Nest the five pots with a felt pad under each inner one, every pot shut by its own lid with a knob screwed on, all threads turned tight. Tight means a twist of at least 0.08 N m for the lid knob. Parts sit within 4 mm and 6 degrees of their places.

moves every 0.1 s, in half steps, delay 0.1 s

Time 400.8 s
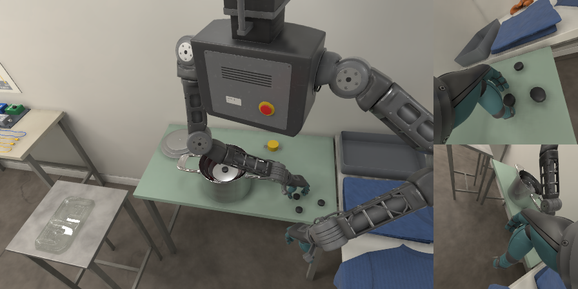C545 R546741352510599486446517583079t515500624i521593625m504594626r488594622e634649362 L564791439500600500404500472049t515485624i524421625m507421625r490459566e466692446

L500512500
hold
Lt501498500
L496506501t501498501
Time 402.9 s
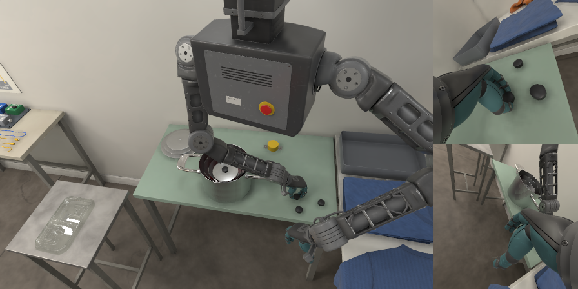C545 R546741352510599486446517583079t515500624i521593625m504594626r488594622e634649362 L564792440500600500404500472024t515474624i524434626m506435625r490459559e466693448

L500468500
L499438502r500499498
L497408501
L497390501
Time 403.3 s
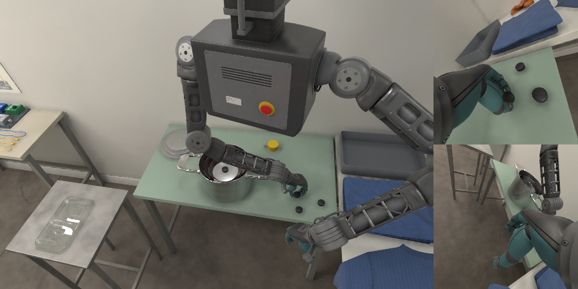C545 R546741352510599486446517583079t515500624i521593625m504594626r488594622e634649362 L564783440500600500404500472024t515474624i524435626m506435625r490458557e460692447

L497382501t502476492i498514495m499510496r500499499
L494382504500496500500t503474491i498515495m499511495
L491382508499492502500e464486486
L481388515499486502500
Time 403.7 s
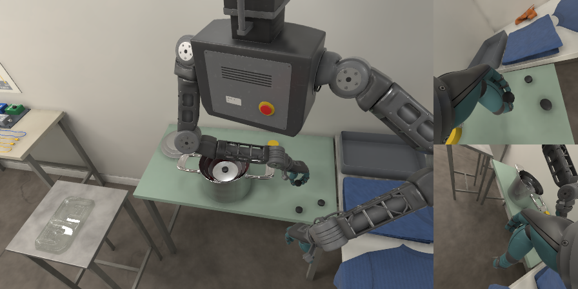C545 R546741352510599486446517583079t515500624i521593625m504594626r488594622e634649362 L564760440501600500404501471023t515474624i524435626m506436625r490457556e451689445

L454414540500464500500m500511496
L420448560499438502500
L396478576501420503500e432442445
L389492584501414503500e442442450
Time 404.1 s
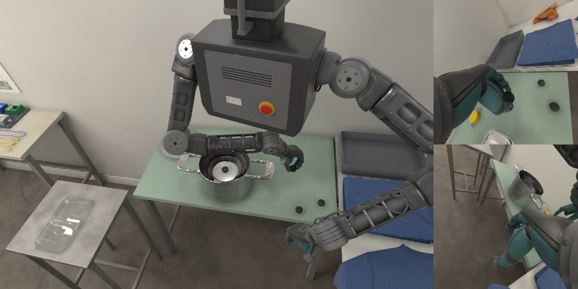C545 R546741352510599486446517583079t515500624i521593625m504594626r488594622e634649362 L553744448500600499417500444023t515473624i525435626m506436625r490457556e440681436

L388498586501412503500e453444456
L387498585501410503500e468448456
L387500584501410503500e471466480
L387502585502410501500e478478491
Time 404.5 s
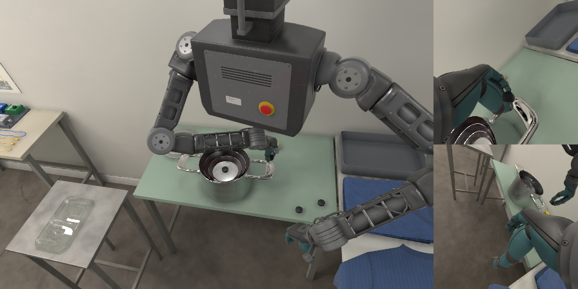C545 R546741352510599486446517583079t515500624i521593625m504594626r488594622e634649362 L530743465500600499464499407023t515473624i525435626m506435625r490457556e432671429

L387504585502410501500e487480487
L385504583501410503500e491490495
L388504582499412502500e499496497
L387504585499412502500e499508510
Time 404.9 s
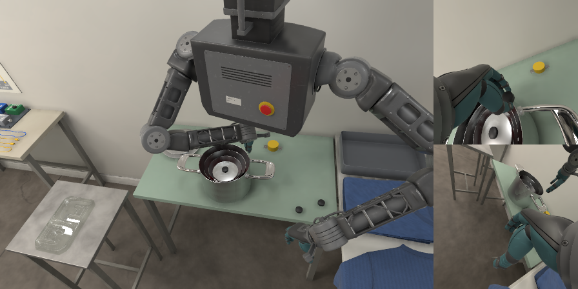C545 R546741352510599486446517583079t515500624i521593625m504594626r488594622e634649362 L507743481501600500524500403023t515473624i525435626m506435625r490457556e429668428

L387504584499410502500e511512504
L387504584501410503500e512522516
L389506584501412503500e514528521
L387508585501412503500e517536533
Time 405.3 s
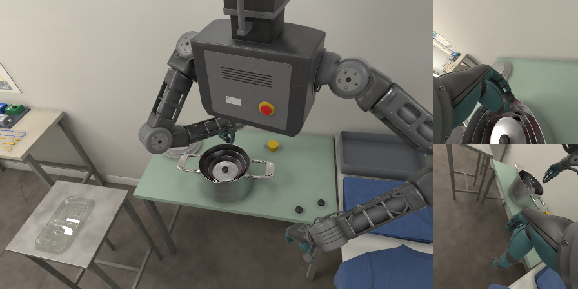C545 R546741352510599486446517583079t515500624i521593625m504594626r488594622e634649362 L485743497501600500575499434023t515473624i525435626m506435625r490457556e430671431

L389518584499412502500i497516495e518540543
L392530581499414502500e523546552
L395544580499416502500e522548562
L395554578499418502500e530550564
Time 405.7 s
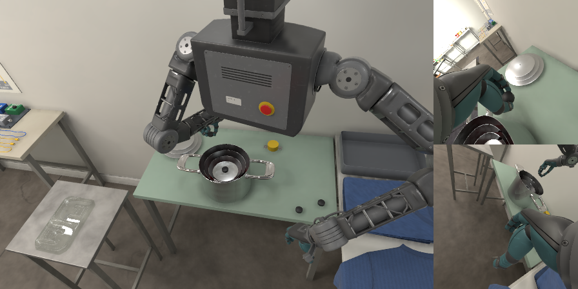C545 R546741352510599486446517583079t515500624i521593625m504594626r488594622e634649362 L463747513501600500599500488023t515473624i525435626m506435625r490457556e434680440

L398558576499422502500e524544577
L400560577499422502500e533544582
L398560576499422502500e538542590
L398562576500422500500e546540599
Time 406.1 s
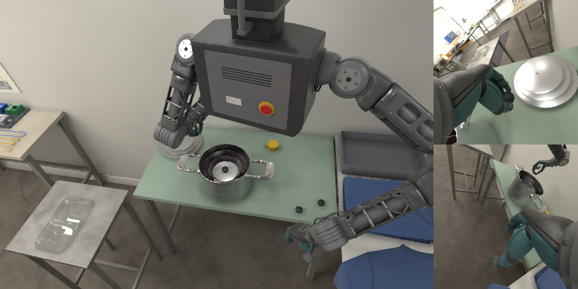C545 R546741352510599486446517583079t515500624i521593625m504594626r488594622e634649362 L442758528500600500591500542023t515473624i525435626m506435625r490457556e440689457

L398562575501424503500e548532612
L404560570501428503500
L431558551499446502500
L454550532499466502500
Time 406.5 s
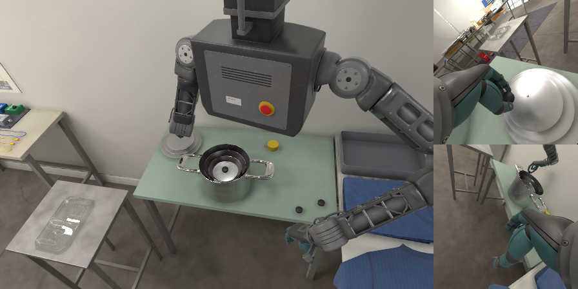C545 R546741352510599486446517583079t515500624i521593625m504594626r488594622e634649362 L423771542501600500557499582023t515473624i525435626m506435625r490457556e448693480

L479532512499484502500
hold
L498500499502500501500
hold
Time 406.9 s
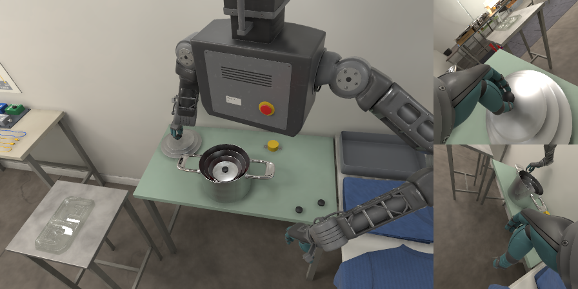C545 R546741352510599486446517583079t515500624i521593625m504594626r488594622e634649362 L419776545500600500548500588023t515473624i525435626m506435625r490457556e448693485

hold
hold
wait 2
L503508499t503475492i496517494
L503516499
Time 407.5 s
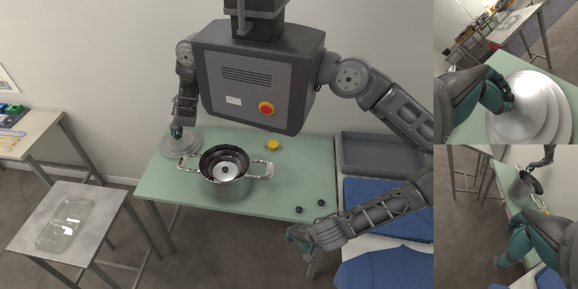C545 R546741352510599486446517583079t515500624i521593625m504594626r488594622e634649362 L419776545500600500548500588023t515473624i525435626m506435625r490457556e448693485

L503516499
L500510500
L498506499
L498508499
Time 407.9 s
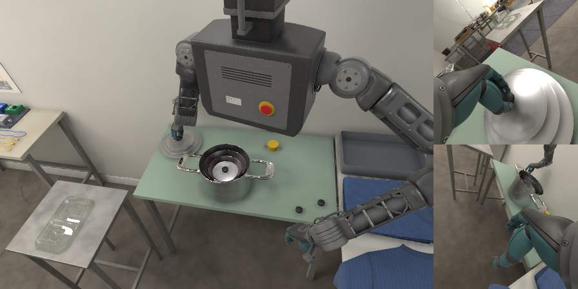C545 R546741352510599486446517583079t515500624i521593625m504594626r488594622e634649362 L419779545500600500548500588024t515474624i523435626m506436625r490457556e449693486

L500510500
L500510500
L500506500
hold
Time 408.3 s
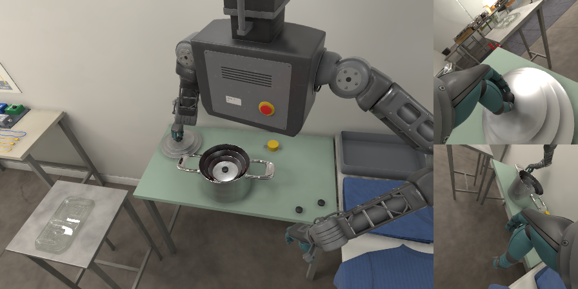C545 R546741352510599486446517583079t515500624i521593625m504594626r488594622e634649362 L419780545500600500548500588023t515474624i523435626m506436625r490457556e449693487

hold
L500506500500550500500t502472490
L500506500500600500500m500511495
L503506497498628499500e431484407
L503506497499630497500
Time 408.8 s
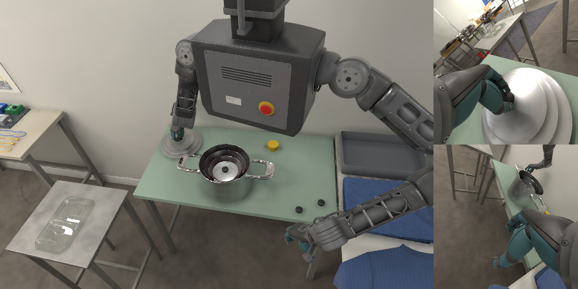C545 R546741352510599486446517583079t515500624i521593625m504594626r488594622e634649362 L418780545499600500580500560023t514474624i523435626m506436625r490457556e442692476

L503506497499632497500
L504506495501632498500e399434436
L506506496501632498500
L506506496501632498500e395412481
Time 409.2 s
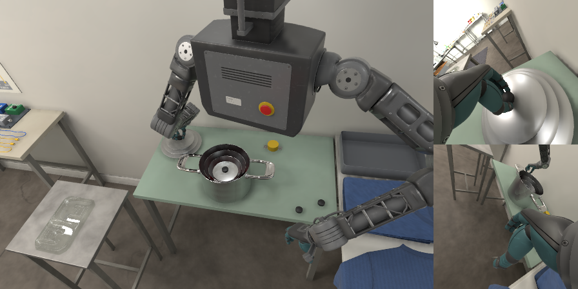C545 R546741352510599486446517583079t515500624i521593625m504594626r488594622e634649362 L418780546499600500597501475023t514474624i523435626m506436625r490457556e423680463

L506506494499632497500
L506506494499632497500
L506506494499632497500e435424538
L506506494499632497500e454444544
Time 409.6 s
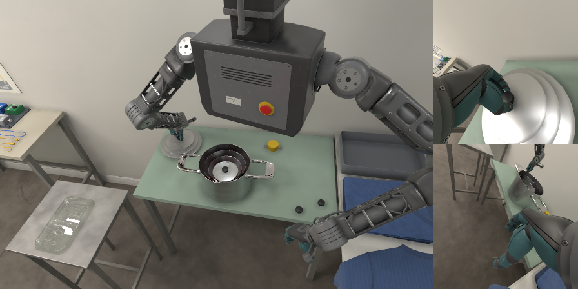C545 R545741352510599486446517583079t515500624i521593625m504594626r488594622e634649362 L418780546499600501541501409023t514474624i523435626m506436625r490457556e406663466

L504506495499632497500
L504506495499630497500
L504506495499632497500
L504506495499632497500
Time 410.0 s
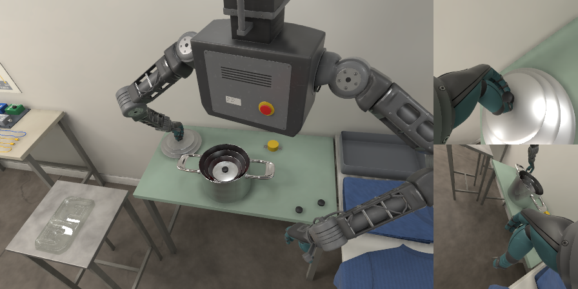C545 R545741352510599486446517583079t515500624i521593625m504594626r488594622e634649362 L418780547499600501454500411023t513474624i523435625m506436624r490457556e403660475

L504506495499632497500e528528583
L504506495499632497500
L504506495499632497500
L503506497500632500500
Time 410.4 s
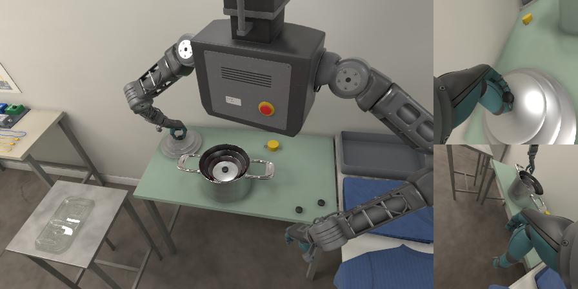C545 R545741352510599486446517583079t515500624i521593625m504594626r488594622e634649362 L418780547500600501402500481023t513474624i523436625m506436624r490457556e410665493

L503506497500630500500
L503504497498632499500
L503504497498632499500
L503504499499624497500
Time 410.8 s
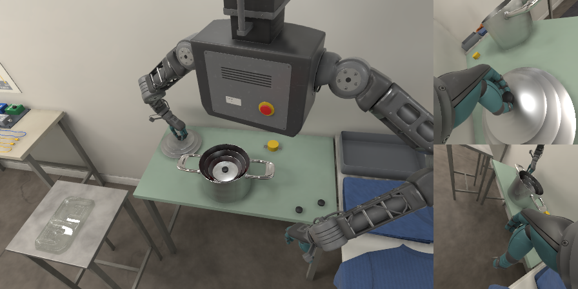C545 R545741352510599486446517583079t515500624i521593625m504594626r488594622e634649362 L418780546500600500424500565023t513474624i523435625m506436624r490457556e420667509

L501504498499582497500
L503504499
hold
Lt505471490m500511496
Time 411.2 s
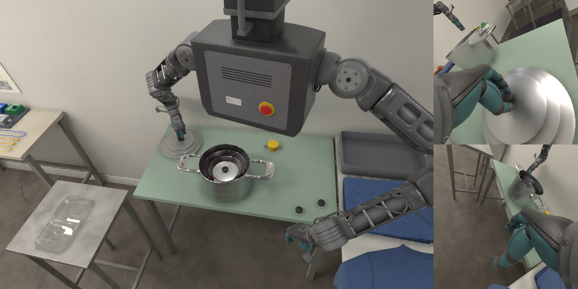C545 R546741352510599486446517583079t515500624i521593625m504594626r488594622e634649362 L418780546500600500461500592023t513474624i523435625m506436624r490457556e422667512

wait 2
L503502499t502485496i499509497m500505498
L502502501t499500500i500501500m499500500
L500500500t500502500i500498500m500498500
L498498499500492500500t500504500i500496500m500496500
L498496499499452502500t500509500i500489500m500489500r500501502
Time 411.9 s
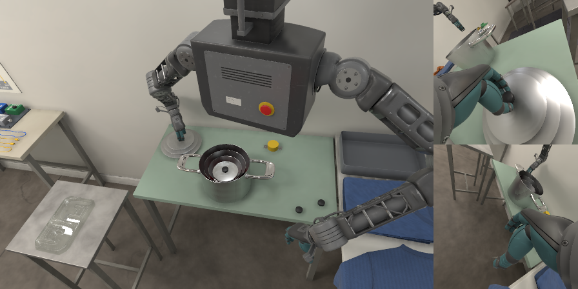C545 R546741352510599486446517583079t515500624i521593625m504594626r488594622e634649362 L418780546500600500461500592028t514476624i523433626m506434625r490457556e422667512

L501498498499404502500t501510499i500488499m500487500r500501505
L501500498499376502500t501506500i500492500m500491501r500501505
L499500496499370502500i501497500r500501505e452490428
L501500498500370500500i501500500r500501505
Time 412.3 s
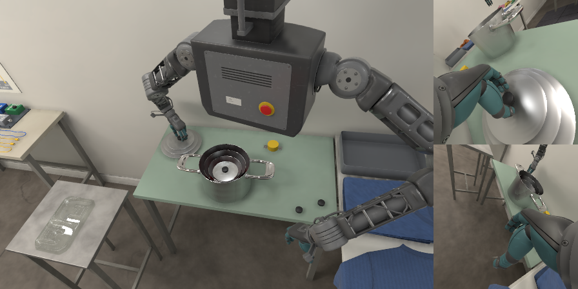C545 R546741352510599486446517583079t515500624i521593625m504594626r488594622e634649362 L418780546499600500413500550048t514485624i523422625m506422625r490458560e415666503

L501500498500370500500r500501505
L503500499500370500500t500499500
L502498501501370503500
L503498499501368503500
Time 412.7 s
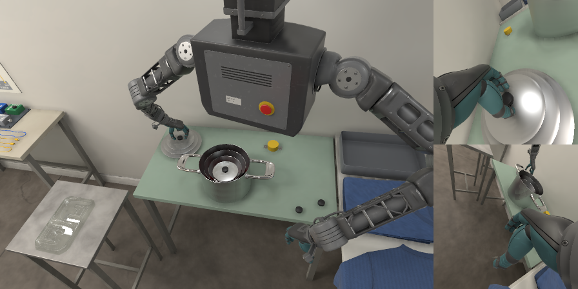C545 R546741352510599486446517583079t515500624i521593625m504594626r488594622e634649362 L419780546500600499407500464048t515484624i524422625m506422626r490459566e405661485

L503500499502368501500
L503500499502368501500
L502500501500370500500m500501500
L502498501499370502500t501493499i500503500m500504499r500500499e508514461
